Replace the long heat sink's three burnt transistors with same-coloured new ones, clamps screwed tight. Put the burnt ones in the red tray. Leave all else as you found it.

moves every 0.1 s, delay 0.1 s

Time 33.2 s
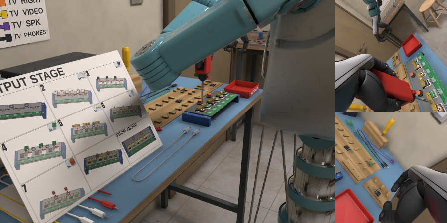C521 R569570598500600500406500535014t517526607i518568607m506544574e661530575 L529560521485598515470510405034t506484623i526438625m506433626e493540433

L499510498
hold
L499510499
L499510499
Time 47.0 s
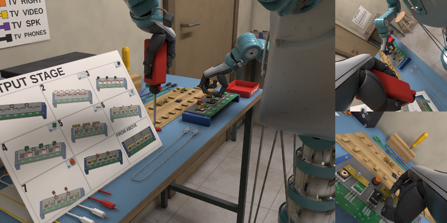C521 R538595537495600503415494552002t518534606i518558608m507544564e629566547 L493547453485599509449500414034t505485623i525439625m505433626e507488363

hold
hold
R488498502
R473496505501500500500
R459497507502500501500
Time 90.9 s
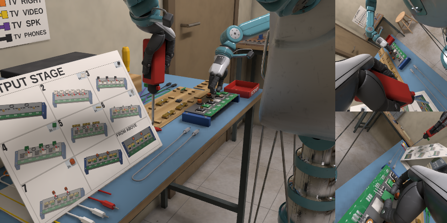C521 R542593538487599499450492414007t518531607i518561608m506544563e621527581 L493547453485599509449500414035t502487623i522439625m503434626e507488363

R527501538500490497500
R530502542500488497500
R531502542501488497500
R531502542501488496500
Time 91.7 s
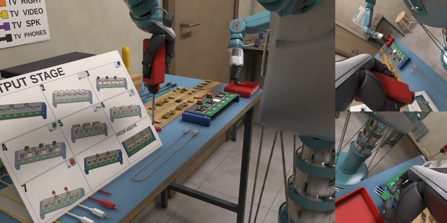C521 R567594572496600498480497402007t518531607i518561608m506545563e634522584 L493547453485599509449500414035t502487623i522439625m503434626e507488363

R529502540502489497500
R524502532502490497500
R517501523502493498500
R509500513
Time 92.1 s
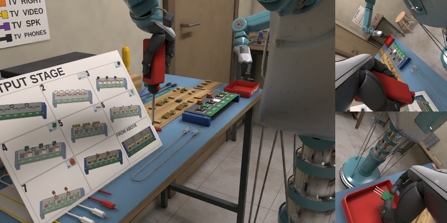C521 R579595586499600499495499400007t518531607i518561608m506545563e635521584 L493547453485599509449500414035t502487623i522439625m503434626e507488363

R503500505501499499500
hold
hold
hold
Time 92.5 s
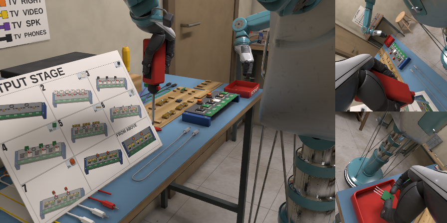C521 R580595589500600500497500400007t518531607i518561608m506545563e635521585 L493547453485599509449500414035t502487623i522439625m503434626e507488363

R500510500
R500521500
R500525500e490509497
R500523500
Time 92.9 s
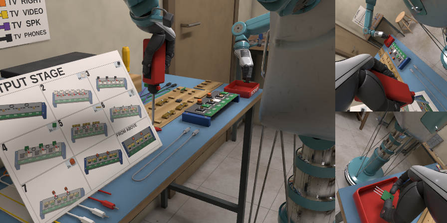C521 R580600589500600500496500400007t518531607i518561608m506545563e634523584 L493547453485599509449500414035t502487623i522439625m503434626e507488363

R500519501
R500515500t500505497i501494497
R500508500t500502499i500498499
Rt500499500i500501500
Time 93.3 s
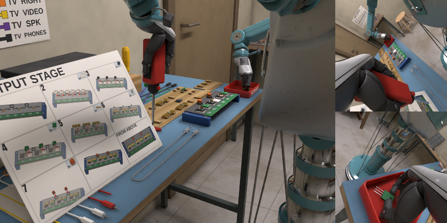C521 R580608589500600500496500400007t518531607i518561608m506545563e630526582 L493547453485599509449500414035t502487623i522439625m503434626e507488363

Rt500498500
Rt500497500i500502500
Rt499496500i499506500m500499504
Rt500498499i500505499m500500506
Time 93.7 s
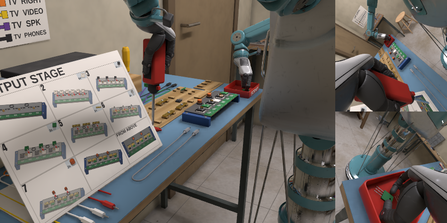C521 R580608589500600500496500400010t518528607i518563608m506545563e630526582 L493547453485599509449500414035t502487623i522439625m503434626e507488363

Ri500503499m500500506
Rm500500506
Rm500499505
hold
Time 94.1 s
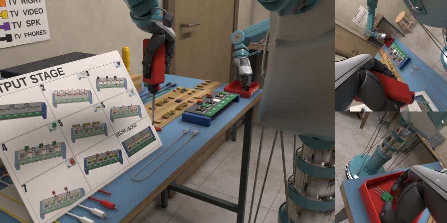C521 R580608589500600500496500400014t518527606i518567608m506544571e630526582 L493547453485599509449500414035t502487623i522439625m503434626e507488363

Rm500500502
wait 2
R500485500
R498471500500502500500i500501500
R489466500501509500500
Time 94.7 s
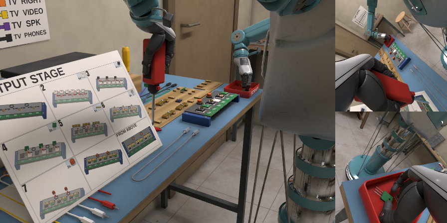C521 R580606589500600500496500400013t518527606i518567608m506544574e631525583 L493547453485599509449500414035t502487623i522439625m503434626e507488363

R478471499502517500500
R465482500503527499500e497491503
R457494500504534498500e490495501
R452499500505537498500
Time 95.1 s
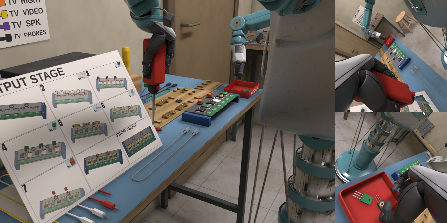C521 R571594589501600504473504404014t518527606i518568608m506544574e633520585 L493547453485599509449500414035t502487623i522439625m503434626e507488363

R451500500505537498500
R451501499505537497500
R452501500504538496500
R451500501504538496500
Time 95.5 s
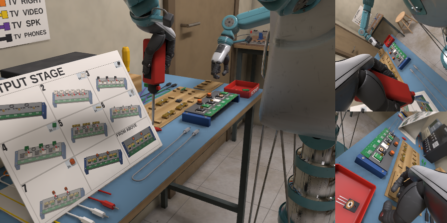C521 R551594589510599508428512432014t518527606i518568608m506544574e625520584 L493547453485599509449500414035t502486623i522439625m503434626e507488363

R451500501503538496500e463492494
R450500501503537496500
R451501502502537495500
R455506502501535495500
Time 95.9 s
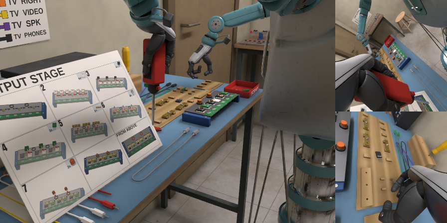C521 R531594590520598503404520480014t518527606i518568608m506544574e610518582 L493547453485599509449500414035t502486623i522439625m503434626e507488363

R462512502501531496500
R477521501501519498500
R490526501501507499500
R498519501
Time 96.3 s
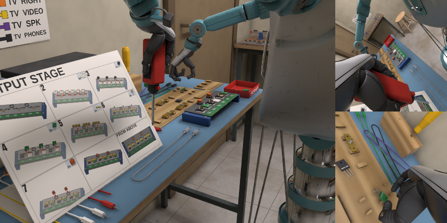C521 R516598590525597493406526521014t518527606i518568608m506544574e592520572 L493547453485599509449500414035t502487623i522439625m503434626e507488363

R500508500501500500500
hold
hold
Lt506475496
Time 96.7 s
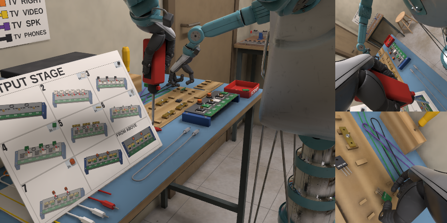C521 R515603590526596494406526522014t518527606i518568608m506544574e589523568 L493547453485599509449500414035t502486623i522439625m503434626e507488363

R500502501497500500500
R501506501492500500500
R502509499491500500500
R502511499494500500500
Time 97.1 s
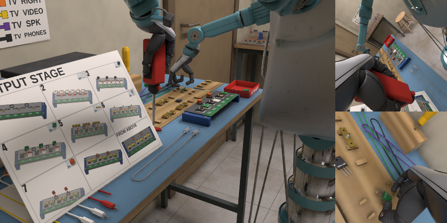C521 R515604590525596489406527521014t518527606i518568608m506544574e587525566 L493547453485599509449500414035t503487623i522438625m503434626e507488363

R501509499
hold
hold
hold
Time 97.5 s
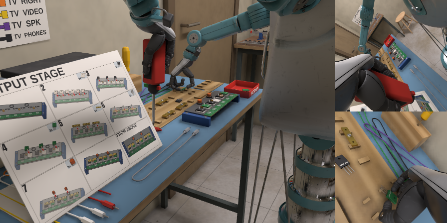C521 R516607589525595484406528519014t518527606i518567607m506544574e584528562 L493547453485599509449500414035t503487623i522438625m503434626e507488363

Rt500505500i500495500
hold
Ri500495500
Ri501495500
Rt500501500i500500501 Lt504475496
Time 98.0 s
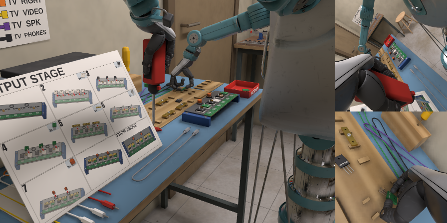C521 R516607590525595484406528519007t518531606i518563608m506544574e584528562 L493547453485599509449500414035t503487623i522438625m503434626e507488363

Rt500499499i500498499
Rt500502498i501496497m500500497
Rt500504497i501493496
R500499500i501494497m500500497
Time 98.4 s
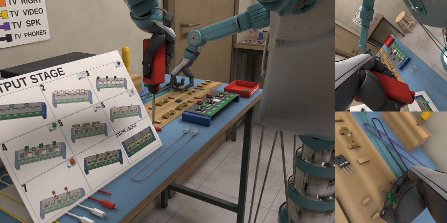C521 R516607589525595484406528519007t518531606i518562608m507544573e584528562 L493547453485599509449500414035t503487623i522438625m503434626e507488363

R500496500t500506499i501492497m500500497
R500494501t500505499m500500497
R500494501m500500497
R500492500m500500497
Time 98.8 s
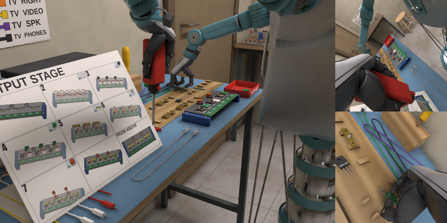C521 R516606590525595484406528519005t518532605i518562608m507544569e585527563 L493547453485599509449500414035t503487623i522438625m503434626e507488363

R500486499
R501486500m500500497
hold
hold
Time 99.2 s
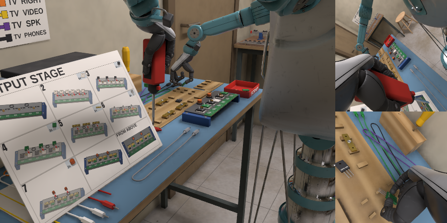C521 R516601590525595484406528519005t518533605i518562609m507544566e588524567 L493547453485599509449500414035t503487623i522438625m503434626e507488363

R500500500i502492495m500501498
hold
R499500499500501500500
R494500494504503504500e509495509
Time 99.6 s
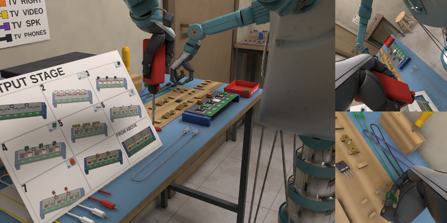C521 R516601590525595484406528519006t518533605i518562609m507545563e588524568 L493547453485599509449500414035t503487623i522438625m503434626e507488363

R489500488507506509500e517492516
R488501483509507513500e517491516
R486502481509508514500
R487504481508508513500
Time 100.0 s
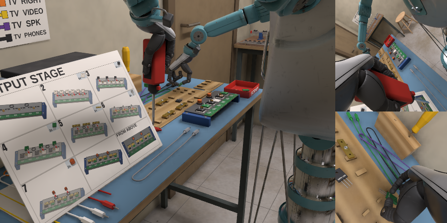C521 R512601586514599491405516528006t518533605i518562609m507545563e593521572 L493547453485599509449500414035t503487623i522438625m503434626e507488363

R489508484507507511500
R493512490504504507500
R496514496
R499512500500500501500
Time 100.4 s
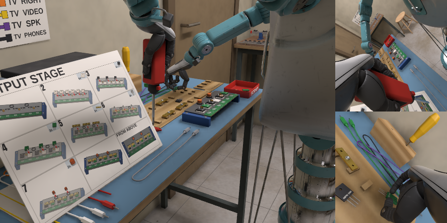C521 R506605580499600501407499537005t518533605i518562609m507545563e594523572 L493547453485599509449500414035t503487623i522438625m503434626e507488363

R500508500t500503499i501493496
Rt500501500i500498499
R500501500t500499500i500501500
Rt500498500
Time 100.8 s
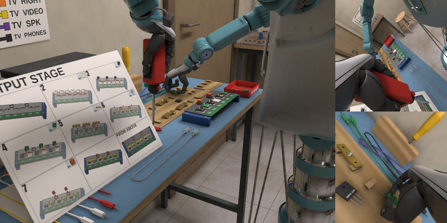C521 R506608579498600501407498537006t518533606i518562609m507545563e594526571 L493547453485599509449500414035t503487623i522438625m503434626e507488363

Rt500498500i500502500
Rt500497500i500503500
Rt499496500i499505499m500499502
Rm500499506
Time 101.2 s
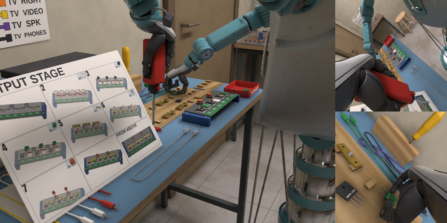C521 R506608579498600501407498537009t518530606i518564609m507545563e594526571 L493547453485599509449500414035t503487623i522438625m503434626e507488363

Rt499498501m500498507
Rm500499507
Rm500500505
Rm500501504
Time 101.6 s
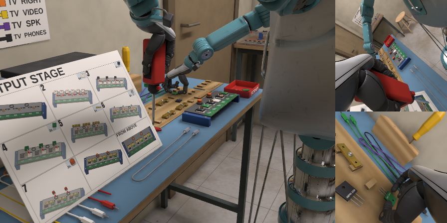C521 R506608579498600501407498537013t517527606i517568608m507543570e594526571 L493547453485599509449500414035t503487623i522438625m503434626e507488363

hold
hold
R500501501500505500500
R500502502500508500500t500503500i500497500
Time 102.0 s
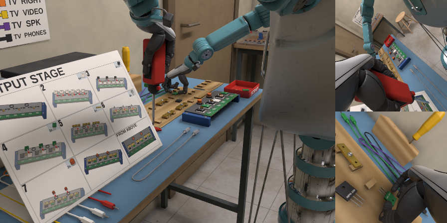C521 R506608579498600501407498537014t517527606i517568608m507544574e594526571 L493547453485599509449500414035t503487623i522438625m503434626e507488363

R499502501500506500500t500505500i500495500
hold
Ri501495500
Ri501495500
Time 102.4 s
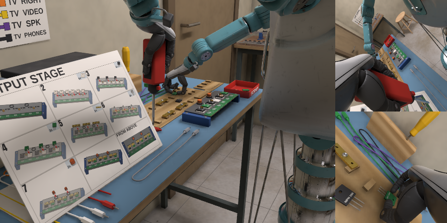C521 R506609580498600501410498545008t517531607i518564608m507544574e593527570 L493547453485599509449500414035t503487623i522438625m503434626e507488363

Rt500497500i500499500
Rt500500498i500498498m500500499
Rt501502498m500500497
R501500500t501504499i501496499
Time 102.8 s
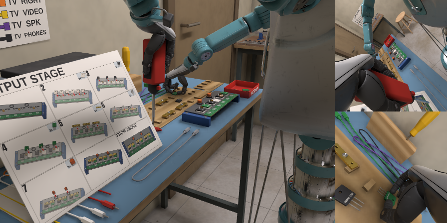C521 R506609580498600501410498544008t517529606i518561608m507544574e593527570 L493547453485599509449500414035t503487623i522438625m503434626e507488363

R501498500i501496499m500500497
R500496500i501495498m500500497
R500494500t500505498i501494498m500500497
R500492500t500506497i501493497m500500497
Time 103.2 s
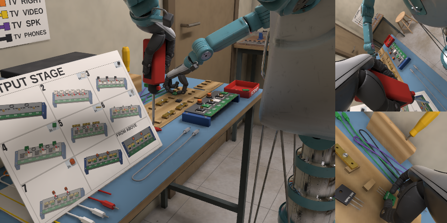C521 R506608580498600501410498544007t518531607i518561608m507544570e593527570 L493547453485599509449500414035t503487623i522438625m503434626e507488363

R500488500
R500485500t500507496i501492496m500500497
R500489500
hold
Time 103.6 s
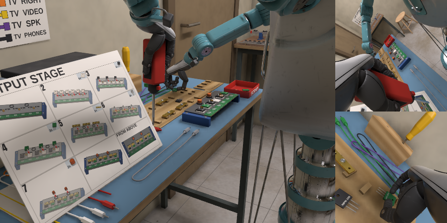C521 R506603580498600501410498544007t518531607i518561608m507544567e595524572 L493547453485599509449500414035t503487623i522438625m503434626e507488363

Rt500508496m500501498
hold
hold
R501488499e502490505
R503477497500498500500e506483510
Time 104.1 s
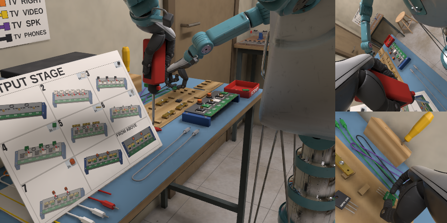C521 R506602580498600501410498544007t518531607i518561608m507545564e595523572 L493547453485599509449500414035t503487623i522438625m503434626e507488363

R510477489500489500500e513482514
R519484480499478500500e521483517
R525491474498471500500
R527497471497467499500
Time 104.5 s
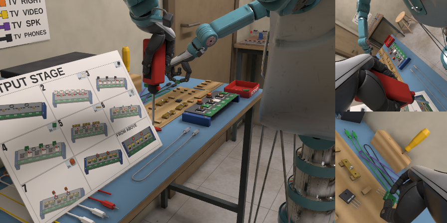C521 R510594575498600500405498530007t518531607i518561608m507545564e600516578 L493547453485599509449500414035t503487623i522438625m503434626e507488363

R528499469497466499500
R528499468498466499500
R529500468498466499500
R529500468497466499500
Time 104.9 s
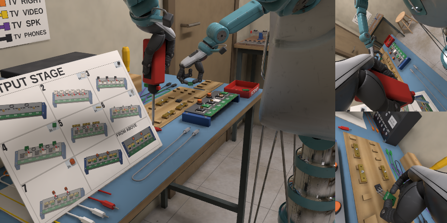C521 R521593562499600497402499482007t518531607i518561608m507545564e607511582 L493547453485599509449500414035t503487623i522438625m503434626e507488363

R529500467497466498500
R528500468498465498500
R527500468498466498500e501510498
R526501470498468498500e497507497
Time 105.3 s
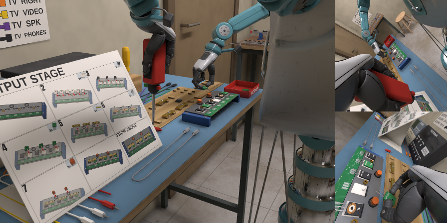C521 R533593549503600495422500438007t518531607i518561608m507545564e612515583 L493547453485599509449500414035t503487623i522438625m503434626e507488363

R519506478499476499500
R511511487499486499500
R505509494
hold
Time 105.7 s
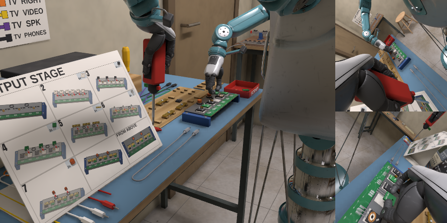C521 R542595539506600496448500415007t518531607i518561608m507545564e611518582 L493547453485599509449500414035t503487623i522438625m503434626e507488363

hold
hold
R500503500500500498500
R500505500500500497500
R500505500
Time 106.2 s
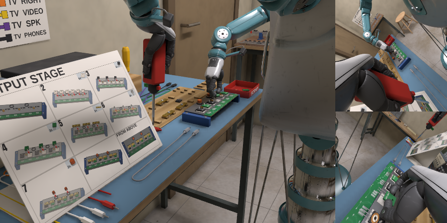C521 R542597539509600495448500414007t518531607i518561608m507545564e610519581 L493547453485599509449500414035t503487623i522438625m503434626e507488363

R500505500500500499500
R500505500
R500505500
hold
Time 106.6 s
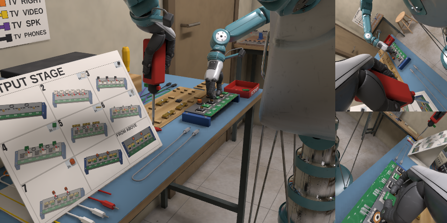C521 R542599539510599495448501414007t518531607i518561608m507545564e609520580 L493547453485599509449500414035t503487623i522438625m503434626e507488363

R500501500
hold
hold
Rt500504498i501496498
Rt499500500i500499500
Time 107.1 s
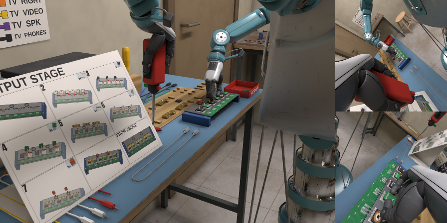C521 R542599539510599495448501414007t518531607i518561608m507545564e609521580 L493547453485599509449500414035t503487623i522438625m503434626e507488363

Rt500499500i500501500
Rt500498500i500502500
Rt500497500i500503500
Rt500499500i499503500m500499504
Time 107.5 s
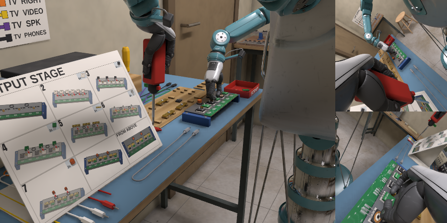C521 R542599539510599495448501414009t518530607i518562608m507545564e609521580 L493547453485599509449500414035t503487623i522438625m503434626e507488363

Rm500499507
Rt500501499m500499507
R500497500m500500506
R500491500
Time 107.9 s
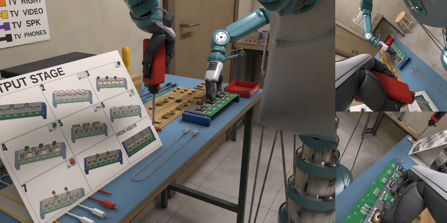C521 R542599539510599495448501414011t518529607i517565608m507543570e609521580 L493547453485599509449500414035t503487623i522438625m503434626e507488363

R500489500m499500503
hold
Rm500500501
R500500500
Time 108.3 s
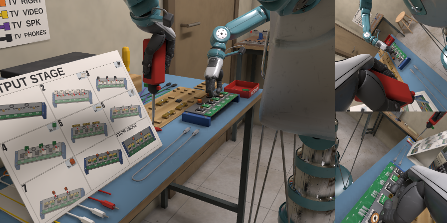C521 R542596539510599495448501414010t518529606i517565608m506543574e609519581 L493547453485599509449500414035t503487623i522438625m503434626e507488363

hold
R502499502500500501500t500497500i500502499
R507497509501500504500
R513496518502501507500i500502500
R515500520502501508500e527496509
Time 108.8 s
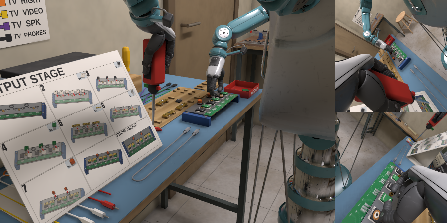C521 R544595542506600496448500414014t518526606i517567607m506543574e612519582 L493547453485599509449500414035t503487623i522438625m503434626e507488363

R513505517501501506500
R507505510
R503502503500500501500
R500500500
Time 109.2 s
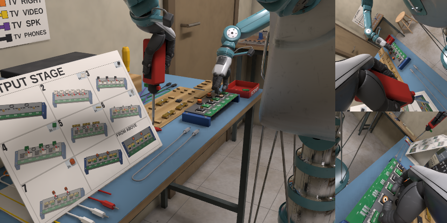C521 R548597547499600498447498415014t518526606i517567608m506543574e621518584 L493547453485599509449500414035t503487623i522438625m503434626e507488363

hold
hold
R500505500
R500509500500501500500
R500510500
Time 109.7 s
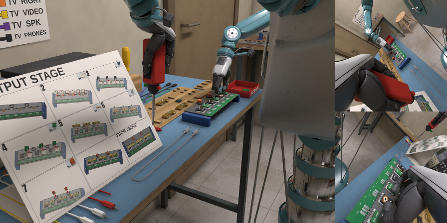C521 R548597547499600498448498415014t518526606i517567608m506543574e621519584 L493547453485599509449500414035t503487623i522438625m503434626e507488363

R500508500
hold
hold
Rt499500500
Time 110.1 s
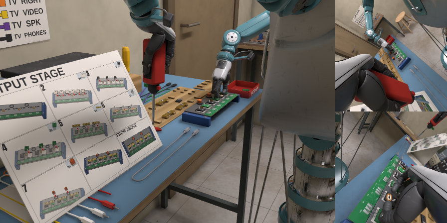C521 R548600547499600498447498415014t518526606i517567608m506543574e620521583 L493547453485599509449500414035t503487623i522438625m503434626e507488363

Rt500503500i500497500
Rt500505500i500495500
Ri500495500
Ri501495500
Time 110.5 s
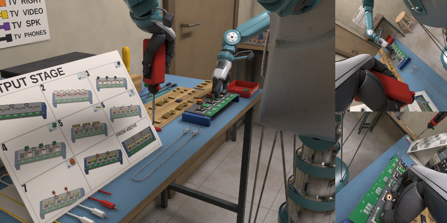C521 R548600547499600498447498415011t518528606i517565608m506543574e620520583 L493547453485599509449500414035t503487623i522438625m503434626e507488363

Rt500502500i501495500
Rt500502500i501497500
Rt500500499i500498498
Rt500503498i500496497m500500497 Lt503475496i499513495
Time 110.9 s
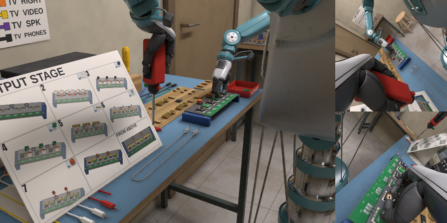C521 R548600547499600498447498415007t518530607i518561609m507543574e620521583 L493547453485599509449500414035t503487623i522438625m503434626e507488363

Rt500505497i501495497
Rt500502499i501497499m500500497
R500498500t500501499m500500497
R500496500m500500497
